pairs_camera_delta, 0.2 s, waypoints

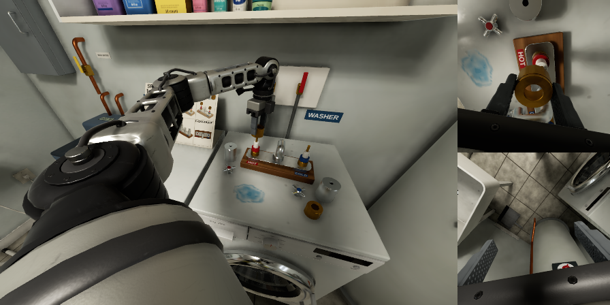R 439 137 -89, 0 79 61, -58 -50 64, 110. L 114 -92 596, 0 80 61, 66 -45 60, 48. Base. Head 55 38. Camera 474, 0 -79 -61

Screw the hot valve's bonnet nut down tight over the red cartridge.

R: position x=+0 y=+0 z=+0 | L: position x=+4 y=-4 z=+13 rotation rx=+0.4 ry=-9.1 rz=-7.1 grip=-10 | base forward=+0 left=+0 turn_left=+0.0
